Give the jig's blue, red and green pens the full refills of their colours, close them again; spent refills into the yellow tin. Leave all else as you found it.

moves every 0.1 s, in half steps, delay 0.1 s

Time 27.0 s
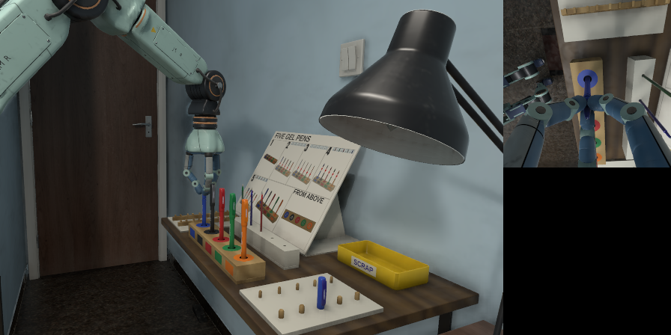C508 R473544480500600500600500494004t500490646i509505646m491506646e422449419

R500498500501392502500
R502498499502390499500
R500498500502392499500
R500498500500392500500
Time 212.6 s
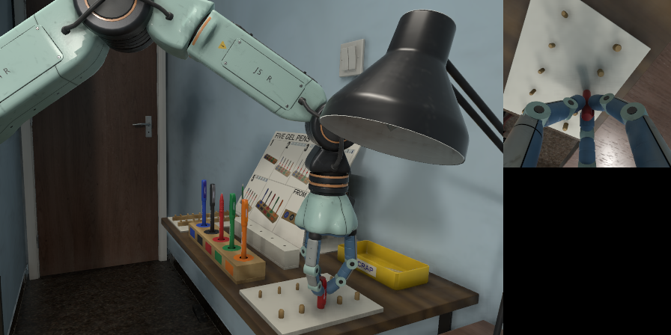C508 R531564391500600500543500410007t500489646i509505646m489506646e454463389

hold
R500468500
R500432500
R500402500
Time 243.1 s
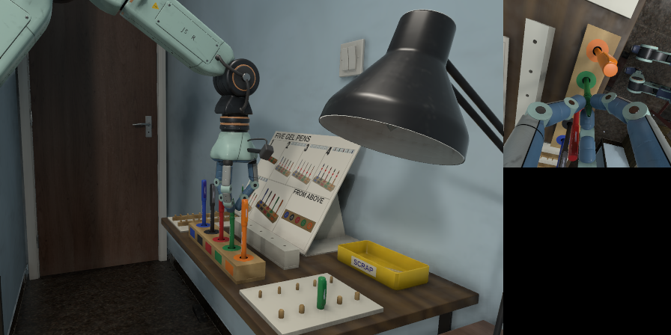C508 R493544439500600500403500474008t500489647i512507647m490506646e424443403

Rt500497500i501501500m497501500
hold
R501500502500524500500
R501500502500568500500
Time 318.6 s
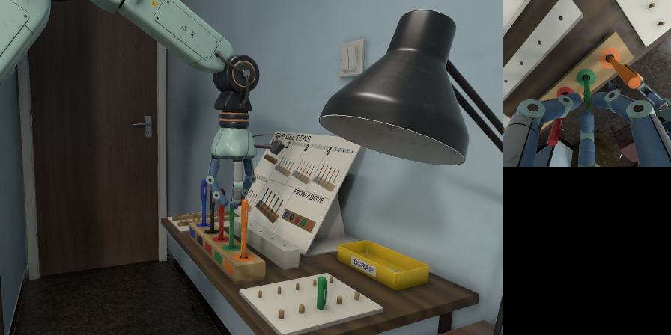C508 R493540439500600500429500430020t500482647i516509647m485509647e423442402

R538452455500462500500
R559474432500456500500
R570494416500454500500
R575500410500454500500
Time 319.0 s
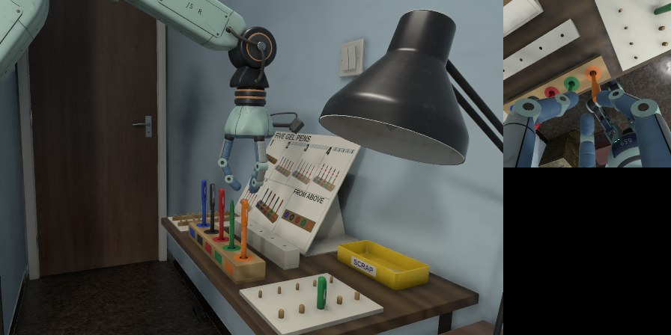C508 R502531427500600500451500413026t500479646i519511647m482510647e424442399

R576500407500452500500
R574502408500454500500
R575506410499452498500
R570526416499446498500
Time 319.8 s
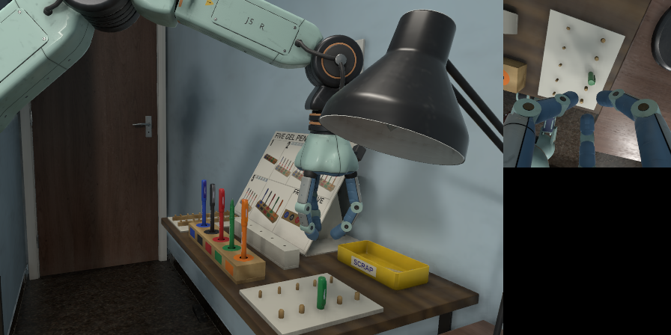C508 R531547391499600501533501405026t500479646i519511647m482510647e449458389

R501558497499476498500
R498528501499488498500
R498508501
R498500501500500500500
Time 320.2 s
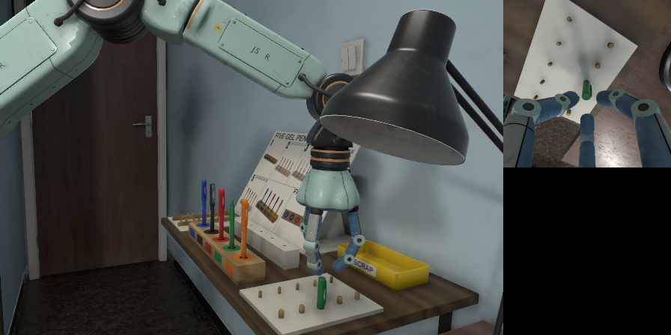C508 R531555391500600500543500410026t500479646i519511647m482510647e451460389

R500500500
R500504500
R498520501
R498538501
R498542501
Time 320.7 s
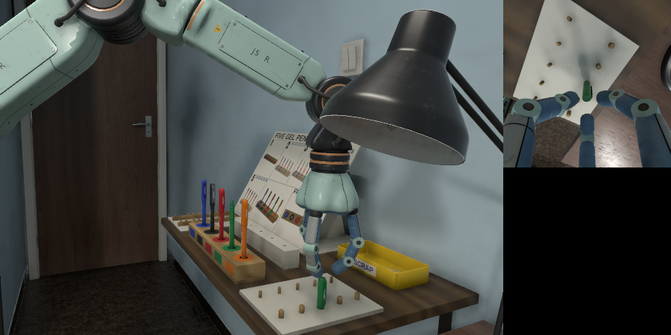C508 R531557391500600500543500410026t500479646i519511647m482510647e451461389

R500534500
R500520500
hold
hold
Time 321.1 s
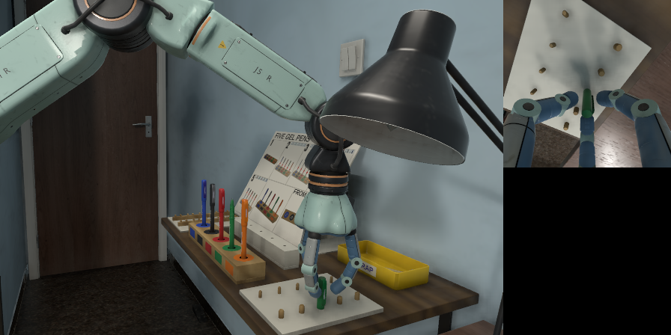C508 R531564391500600500543500410026t500479646i519511647m482510647e453463389

Rt500505500i495497500m505497500
hold
Rt500505500i495497500m505497500
Rt500505500i495497500m505497500
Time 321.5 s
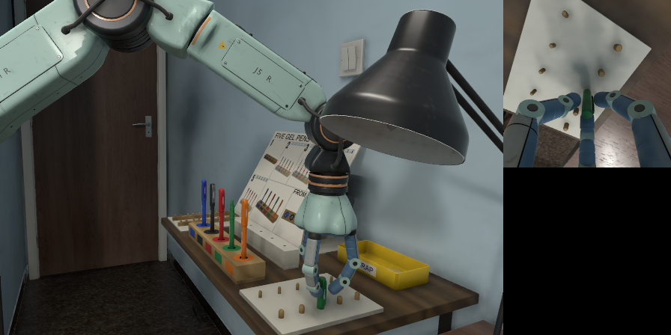C508 R531564391500600500543500410017t500484646i515508647m486508647e453463389

Rt500505500i495497500m505497500
Rt500505500i495497500m505497500
Rt500501500i498499499m502499499
Rt500504497i493496495m507496495
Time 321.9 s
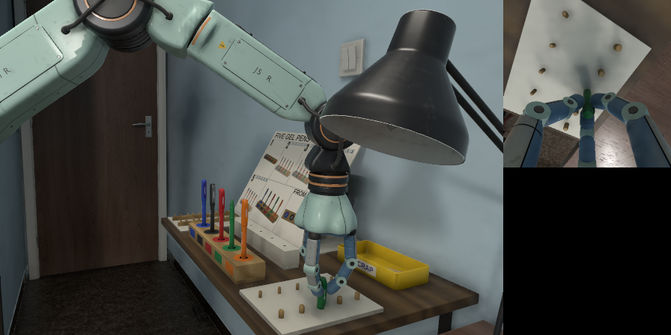C508 R531564391500600500543500410009t500488647i511506648m489506648e453463389

Rt500508495i488493492m512493492
Rt500511494i486492491m514492491
hold
hold
R500468500
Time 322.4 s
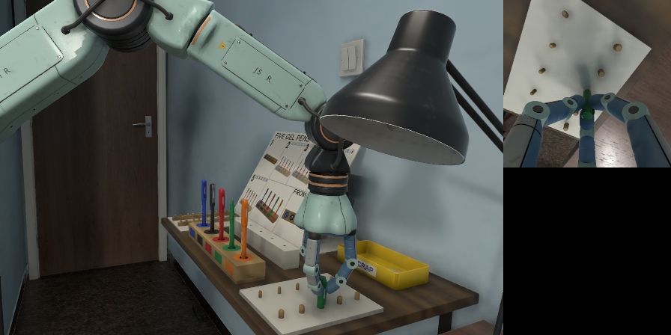C508 R531564391500600500543500410007t500488646i510506646m490505646e453463389

R500432500
R500406500
R499390503
R491384513
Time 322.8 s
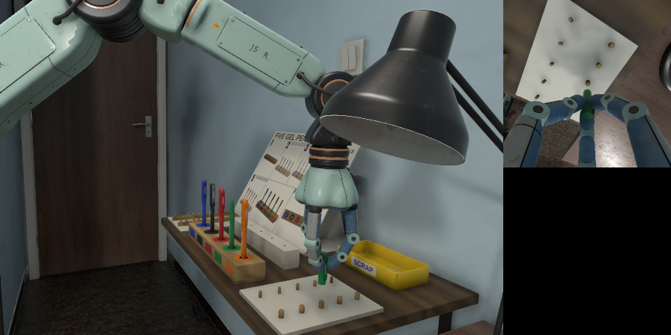C508 R531551391500600500543500410007t500488646i510505646m490505646e450459389

R479394527
R459420552
R440448573
R428472588
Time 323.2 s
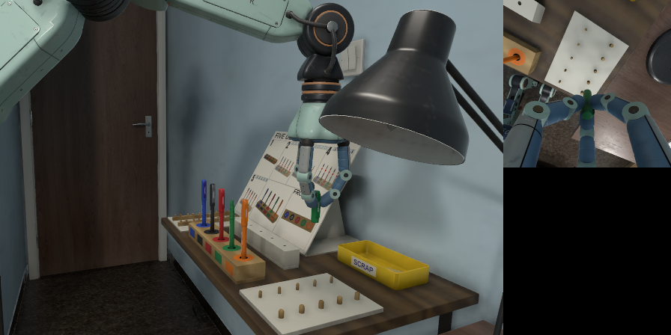C508 R526529397500600500543500410007t500488646i510505646m490505646e441451391

R426492592
R424500593
R426500592
R426500589
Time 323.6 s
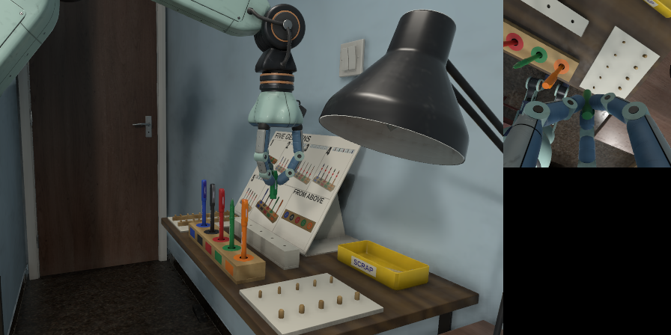C508 R509525418500600499543499410007t500488646i510505646m490505646e428443396

R429500585
R444500569
R462500545
R483500522
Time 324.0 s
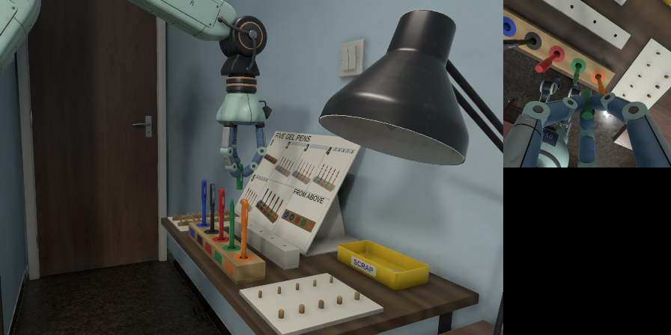C508 R495525436500600499543499410007t500488646i510506646m490505646e420440400

hold
R500500500
hold
R500504500t500511494i486492492m514492491
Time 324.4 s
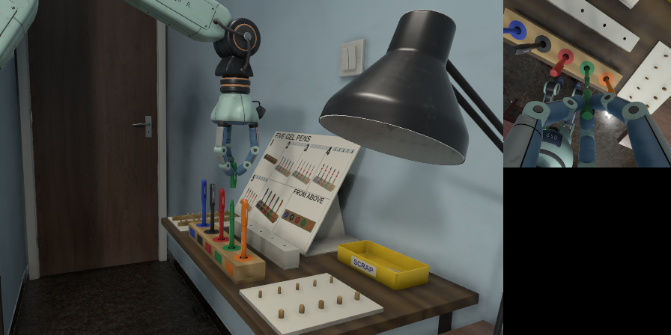C508 R492525439500600500543500410007t500488646i510505646m490505646e419440400

R500526500t500512493i485492491m515491490
R499548498
R501558497t500512494
R502556499
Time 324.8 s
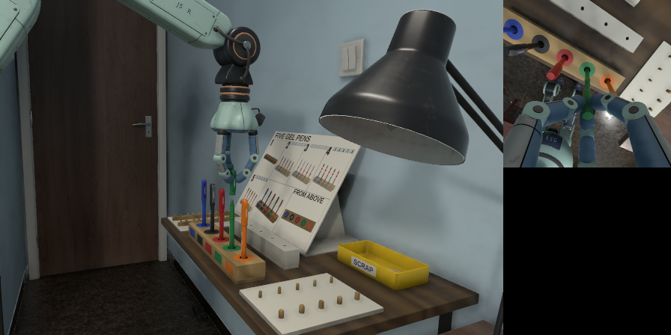C508 R492531439500600500543500410006t500489645i510506646m491505646e420440401

R500542500
R500528500
R500520500
R500516500t500509495i488493493m512493493
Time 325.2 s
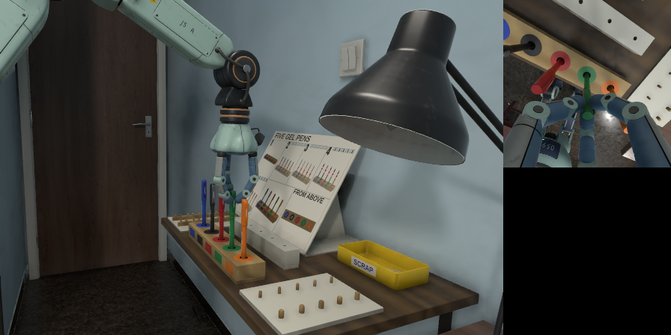C508 R492540439500600500543500410006t500489646i510506646m491505646e423442402

Rt500503499i496498498m504498498
Rt500499500i501501500m499501500
Rt500497500i503502500m497502500
R499506498t500495500i504502500m496502500
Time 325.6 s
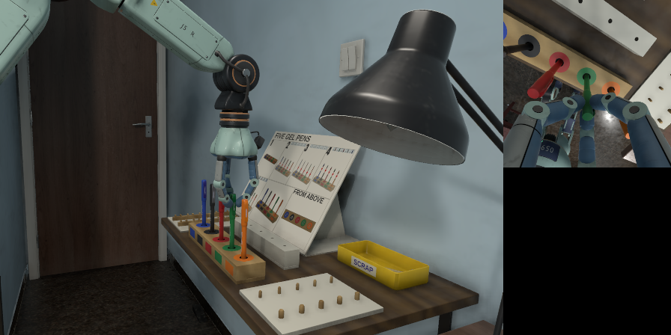C508 R492542439500600500543500410008t500488646i511506646m490506646e423442402

Rt500491500i507504500m492505500
R500500500t500493500m494504500
Ri504502500
Rt500499501
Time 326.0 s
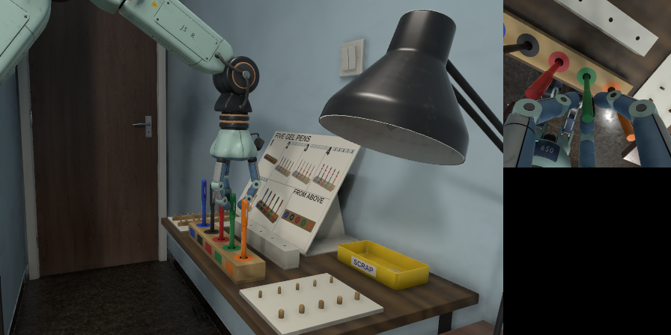C508 R492542438500600500543500410023t500480646i517510646m483510646e424443403

hold
hold
hold
R500470500
R500438500t500494500i505503501m494503501
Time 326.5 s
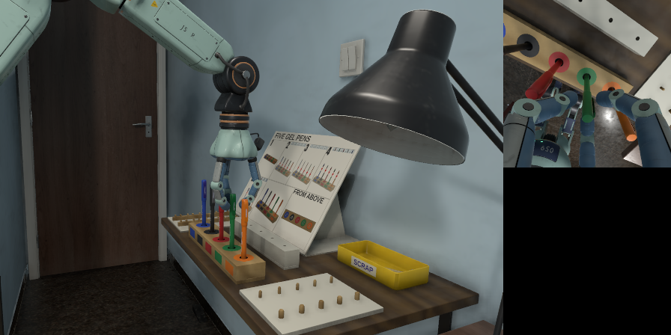C508 R492542438500600500543500410026t500479647i518510646m482511646e424443403

R490414495t500482500i516509501m484509501
R477404486t500472499i525515500m475514500
R454414472t500475500i522513500m478513500
R436432462
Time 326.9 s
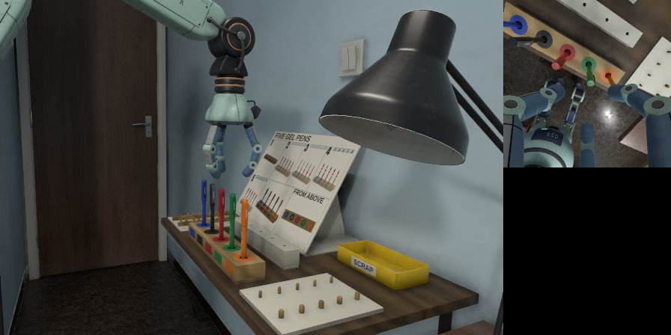C508 R489523436500600500543500410068t500457647i536521647m464521647e417438399

R441454466t500494500
R459472476
R479488489
R493496497
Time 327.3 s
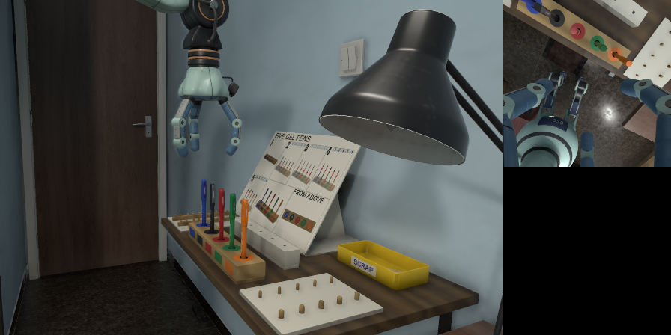C508 R478514430500600500543500410089t500447647i545526647m455526647e403432392

hold
hold
hold
hold
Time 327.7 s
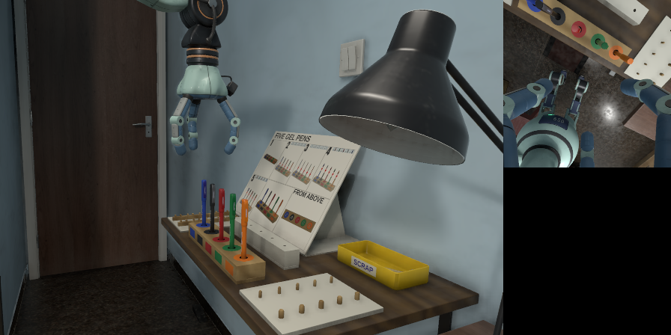C508 R477513430500600500543500410089t500447647i545526647m455526647e403432391

hold
hold
hold
hold
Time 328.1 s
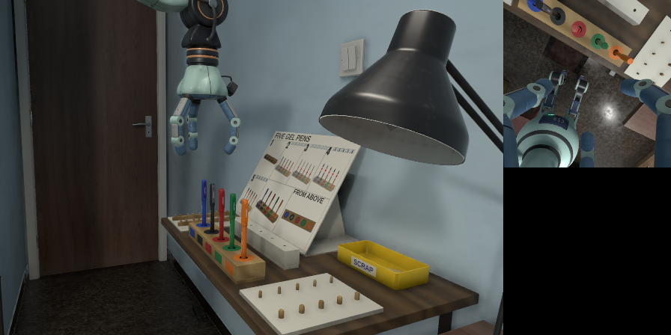C508 R477514430500600500543500410089t500447647i545526647m455526647e403432391

hold
hold
hold
hold
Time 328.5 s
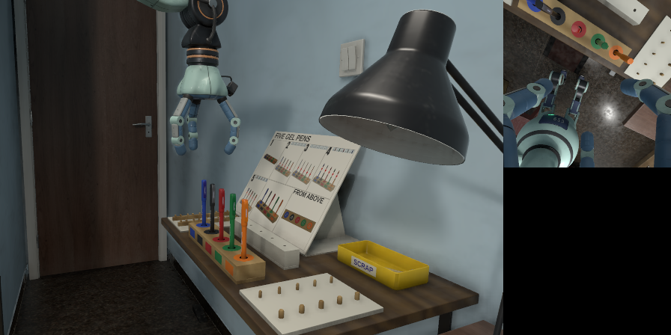C508 R477514430500600500543500410089t500447647i545526647m455526647e403432391

done
